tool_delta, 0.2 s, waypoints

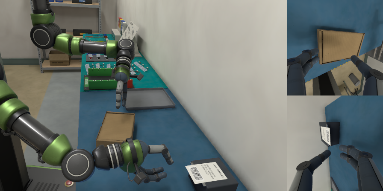R 89 451 461, 81 53 26, -49 85 -20, 21, tips 0 -20 145, 12 18 146, -12 19 147. L -66 425 766, -3 91 -41, -4 -41 -91, 80, tips 0 49 145, 12 -49 146, -12 -48 147. Base. Camera 543, 3 45 89, 100 -7 0

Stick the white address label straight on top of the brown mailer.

R523495515503508510501t500500500i500500500m500500500 L500500500500500500501t500500500i500500501m500501500 B500500500
